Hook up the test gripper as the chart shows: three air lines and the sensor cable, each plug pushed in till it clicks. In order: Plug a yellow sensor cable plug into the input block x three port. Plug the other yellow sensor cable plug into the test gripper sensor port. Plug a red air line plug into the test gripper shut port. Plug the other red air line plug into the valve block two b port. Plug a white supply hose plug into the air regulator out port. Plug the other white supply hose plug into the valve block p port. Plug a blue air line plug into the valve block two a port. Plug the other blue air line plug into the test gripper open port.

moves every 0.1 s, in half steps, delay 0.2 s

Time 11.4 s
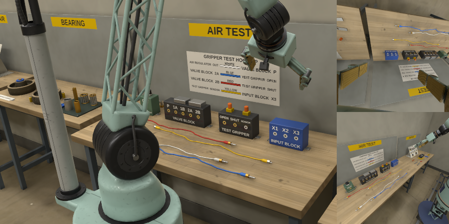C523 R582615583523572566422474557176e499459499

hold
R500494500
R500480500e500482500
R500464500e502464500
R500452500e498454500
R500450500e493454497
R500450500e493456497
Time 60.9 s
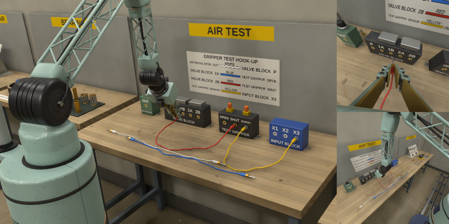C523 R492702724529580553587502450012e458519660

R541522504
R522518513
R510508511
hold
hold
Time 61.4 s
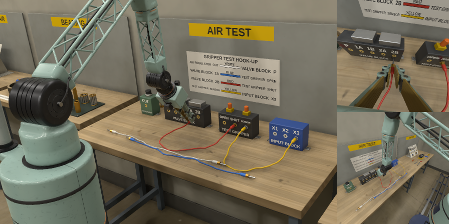C523 R506707721537580547578501437012e463523660

hold
hold
hold
hold
R502500502
R503500504498500500500
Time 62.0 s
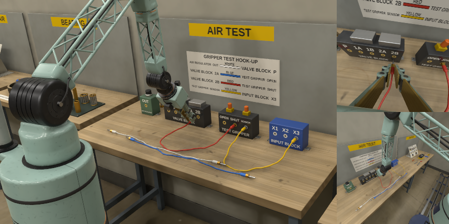C523 R506707721537580547578500437012e463524660

R505500505496500503500
R507500505
R507500507
R505498507
R505500507
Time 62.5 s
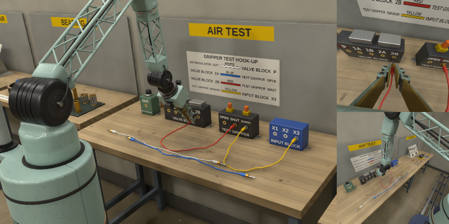C523 R507707722536581545578500437012e463524660

R505500505
R505500505
R505500505
R503500506
hold
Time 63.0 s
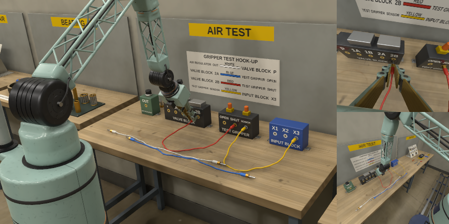C523 R509707724536581545578500437012e464524660

hold
hold
R507500509
R515500516
R518498524
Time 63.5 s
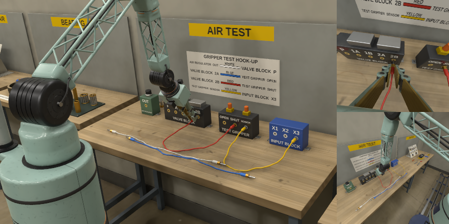C523 R509707725536581545578500437012e464524660

R518500526
R523498529
R525498533
R517500522
hold
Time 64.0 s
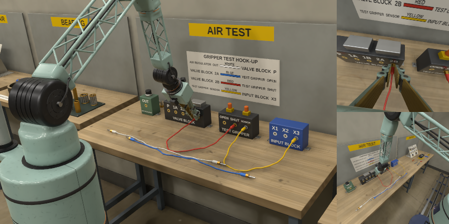C523 R512707729535583544578500437012e464525660

hold
hold
R505500509
R500500502
R500498500
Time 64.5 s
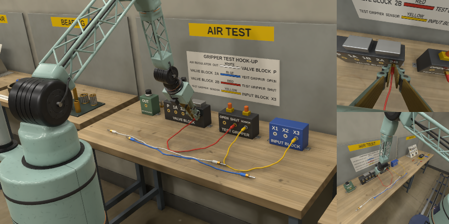C523 R512707729535583544578500437012e465525660

R500500500
hold
R500500500
R500500500502500500512
hold
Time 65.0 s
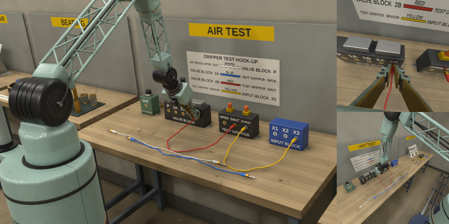C523 R512707729536581545578500437012e464525660

hold
hold
hold
hold
R491482491
R477462481
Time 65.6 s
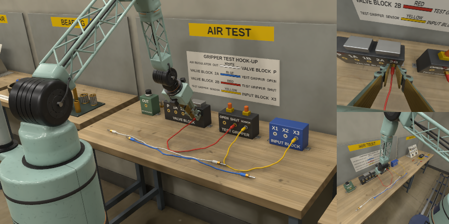C523 R512707729536581546578501437025e465526660

R446448480500490498500
R421452486498480498500
R406470496498470500500
R402486507500464502500
R407500514500462502500
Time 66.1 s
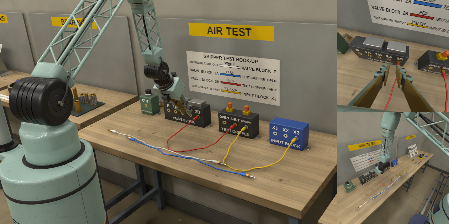C523 R499697725533581549583499445025e459516657

R413504515500460502500
R419504512501458504500
R423506514501458504500
R425504513501458504500
R427504513501458504500
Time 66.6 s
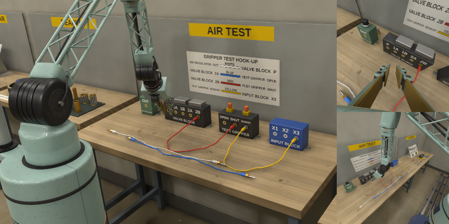C523 R476697728515581557597498476025e453513658

R431504511501460504500
R431504511501460506500
R431504511501458506500
R431506513501458504500
R429504511503458504500
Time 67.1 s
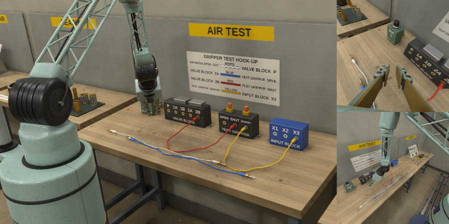C523 R457697732494581558599499511025e451513659

R429504511503458504500
R429504511501458504500
R427504511501460504500
R423506512501460504500
R421510512501460504500
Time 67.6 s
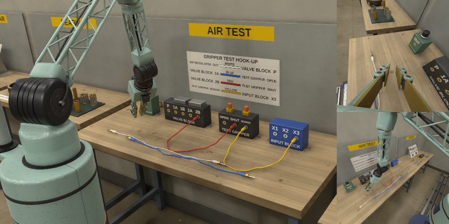C523 R438698735473581553589499546025e449516662

R415518513501460504500
R411524514501460504500
R419530514500466502500
R431534511500474502500
R447528508500482502500
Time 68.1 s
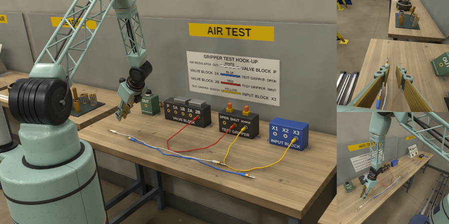C523 R416702738456580540567500574025e442521668

R462524506500490502500
R480514503
hold
R502498500502500502500
hold
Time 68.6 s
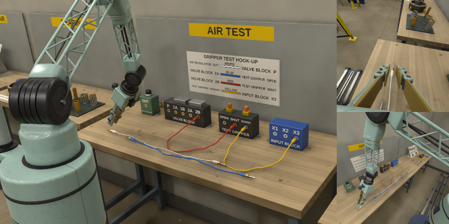C523 R405708740451580535558501581025e435528674

hold
R498520500500502500500
R498540502500504502500
R498552502500504502500
R500546500502504502500
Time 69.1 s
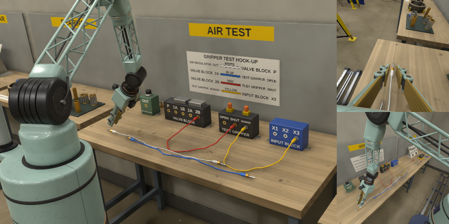C523 R405711740451580535559500581025e436530675

R500534500
R500524500
hold
hold
hold
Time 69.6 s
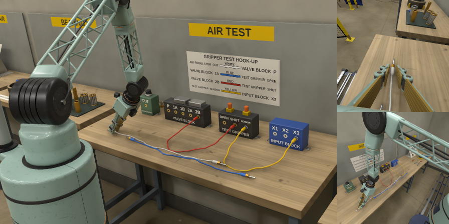C523 R405721740451579537561501580025e438540679

R500500500
R500502500500500500475
hold
R500500500
hold
hold
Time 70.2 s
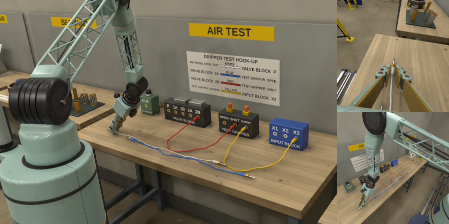C523 R405721740451579537561500579013e438540679

hold
hold
hold
R503480506
R508458511500504500500
R512444512498516498500
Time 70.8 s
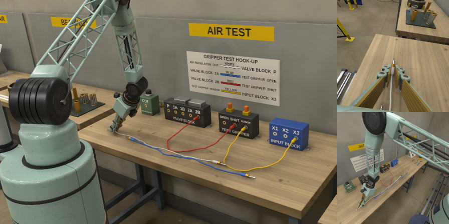C523 R405720740451579537561500579012e438540679

R513446518500530498500
R514452522500536498500
R514460524500538498500
R516470526500538500500
R518476526500538498500
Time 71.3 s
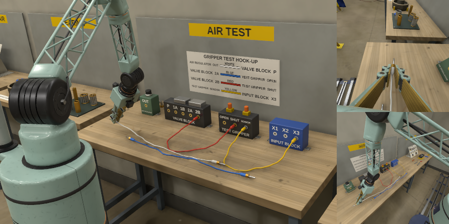C523 R408707745460579547577501564012e434528675

R520480527500538498500
R520484527500538498500
R521490529500538498500
R519494530501538496500
R521496529501538496500
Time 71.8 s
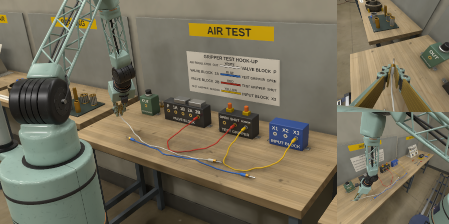C523 R413701751478579556594502535012e426521673

R521498529499540496500
R521502529499540496500
R521502529499540496500
R521504529499540496500
R520506527499538496500
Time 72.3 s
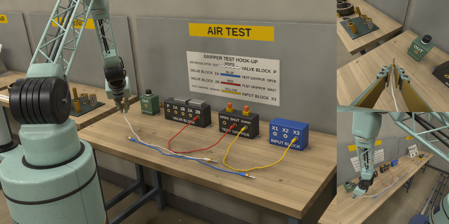C523 R419701759498580560600502501012e416520674

R519506530499538496500
R521506529499538496500
R521508529499536496500
R521508529499536496500
R521508529499534496500
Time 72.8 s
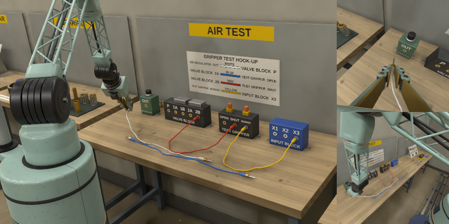C523 R425702768519581556594501465012e405524678

R523510529499532496500
R523512531501530496500
R523514533502526498500
R521516529502520498500
R518516524
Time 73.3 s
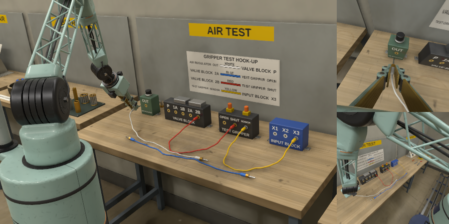C523 R430704775534581549582500443012e400529681

R513510518
hold
R502502502500500500500
hold
hold
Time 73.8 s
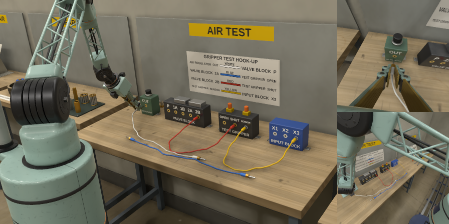C523 R434707779537580547578500437012e400536684

hold
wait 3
R502500502
R505500503
R507500505502500502500
R507498507
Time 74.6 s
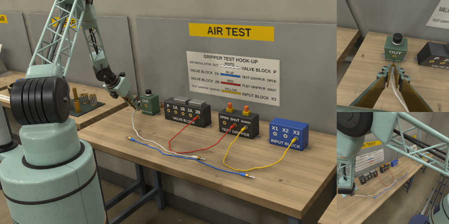C523 R434707779537580546578500437012e400536684

R507498507
R505500507
R505500507
R505500507
R505500505
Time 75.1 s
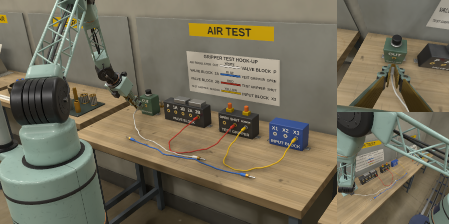C523 R436707781537580547578501437012e401536684

R505500505
hold
hold
R500498502
hold
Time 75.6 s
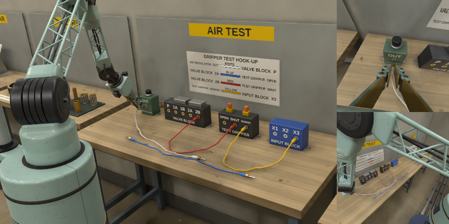C523 R437708782537580547578501437012e402537684

hold
hold
R507500507
R513500516
R517500522
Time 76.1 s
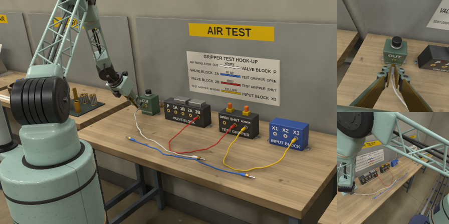C523 R437707783537580547578501437012e402537684

R520500525
R520500527
R523498529
R518498526
hold
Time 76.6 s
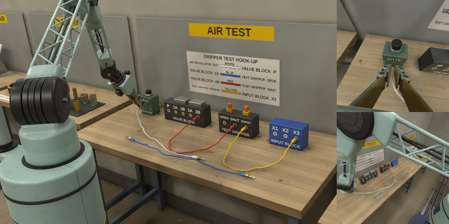C523 R439707786536581546578501437012e404539685

hold
hold
R503498508
R498498500
hold
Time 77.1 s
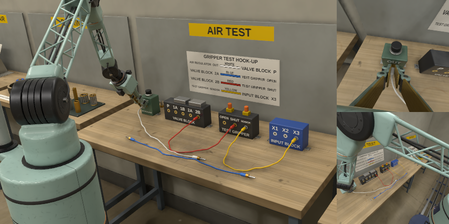C523 R441707788536581546578500438012e405540685

R500498500
hold
R500500500
hold
R500500500500500500500
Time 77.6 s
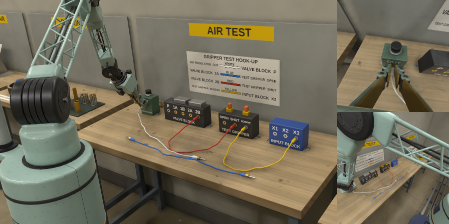C523 R441707788536581547578501437012e405539685

hold
hold
hold
hold
hold
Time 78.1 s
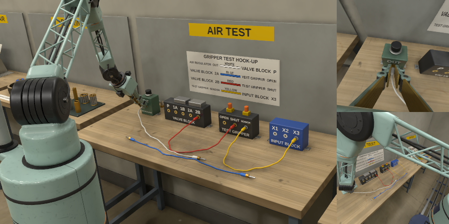C523 R441708787537579548578501438012e405540685

R500500502498500500500
hold
R500500500504500499500
hold
hold
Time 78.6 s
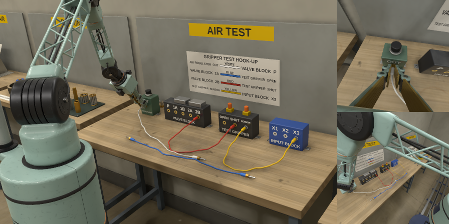C523 R441707788536580547578502437012e405539685

hold
hold
hold
hold
hold
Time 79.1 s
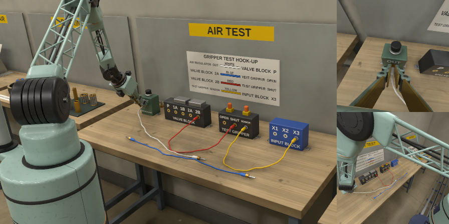C523 R441708787537580548578501437012e405539685

R500500500500498498512
hold
hold
hold
hold
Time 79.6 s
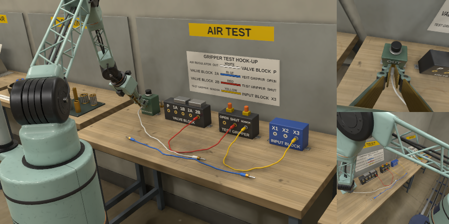C523 R441707787537580548578501438017e405540685

hold
hold
hold
R492480489498502500500
R486460476
R492444449498508500500
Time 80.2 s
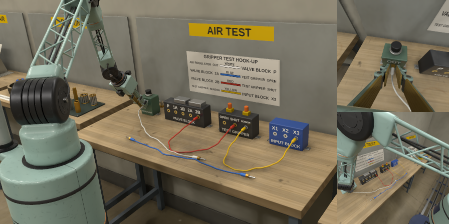C523 R441707787537580548578501438025e405540685

R509448424498514500500
R528466407498520500500
R543484400496524501500
R554498401496528499500
R556502400496532499500
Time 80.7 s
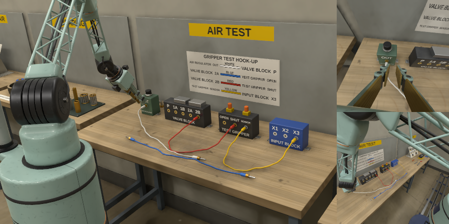C523 R441696772540580545573502431025e403525678

R555504398496536499500
R555506398496538499500
R555504398496540499500
R554502401494540499500
R554504403494540499500
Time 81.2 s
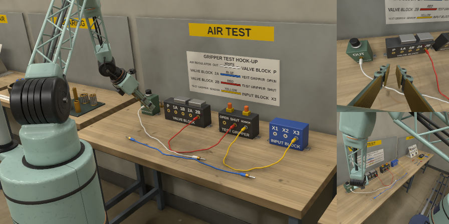C523 R455696746550580532551502414025e408519675

R554504405496542499500
R552502403496542499500
R550502405494542499500
R550504403494542499500
R552504403496542499500
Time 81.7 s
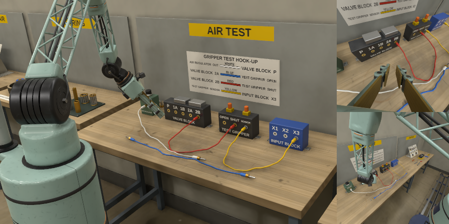C523 R469696721557581513519502402025e415516672

R552504403496540499500
R554504403496540499500
R554504401496540499500
R554504401496538501500
R554504401498536500500
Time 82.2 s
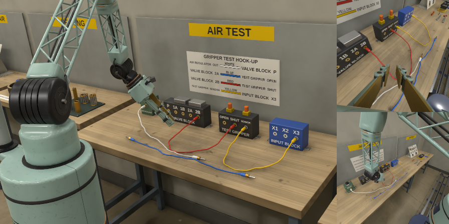C523 R484697693557581489480500402025e429515669

R554506401498534498500
R552514401496532499500
R550522405496528501500
R544528418498524500500
R534530434498516498500
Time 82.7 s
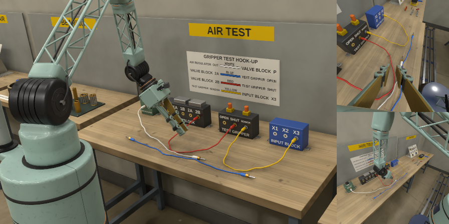C523 R496699669551582474455500411025e442515665

R523528452498510498500
R516522469498506498500
R509512482
hold
hold
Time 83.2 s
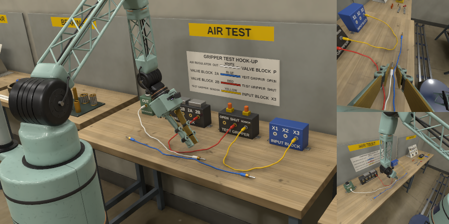C523 R505706653547581466443499418025e455521663

hold
R502520502502500500494
R504540501502498500500
R506552501
R502548502502498500500
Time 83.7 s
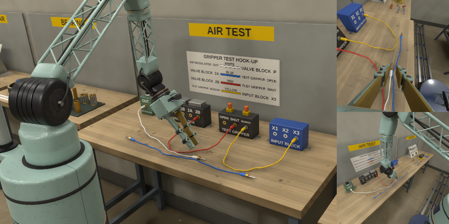C523 R505708653547581466442499418025e456523663

R500536502
R500524500
R500510500
hold
hold
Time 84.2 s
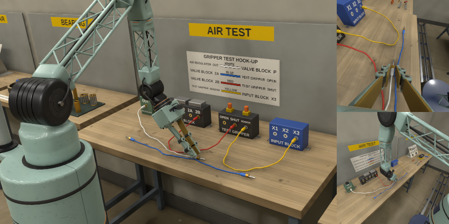C523 R506719653548581467443500418019e459533668

R500500500
hold
R503500504
R505500509
R510500515
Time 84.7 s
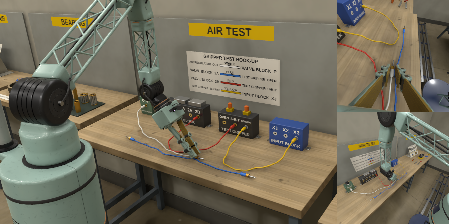C523 R506719653548582467444500417019e459533668

R513500516
R510500515
R508500513
R505502509
R503506506
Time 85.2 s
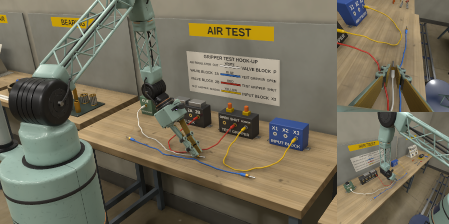C523 R508719656548582467443500418019e460534667

R500508502
R500506500
hold
hold
hold
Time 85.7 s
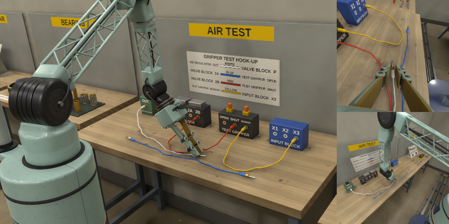C523 R509720658548582467443500418019e460535668

R500484500500500500506
R500468500
R498454500
R500452502
R500460502
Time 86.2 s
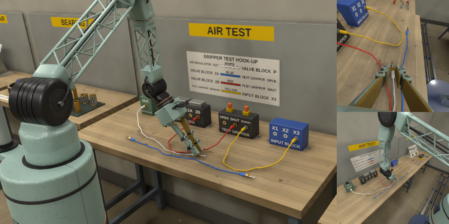C523 R509717657548582468444500417020e459532667

R500470500
R500486500
hold
hold
R491516497500494500494
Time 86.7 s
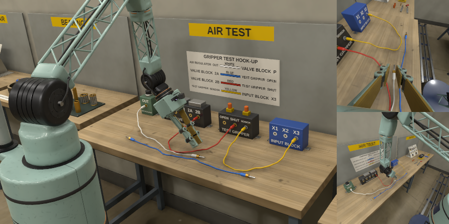C523 R509708658548582468444500417025e457523663

R483532495500488500500
R481544495500488500500
R485544496500492500500
R493534497500494500500
R498524498
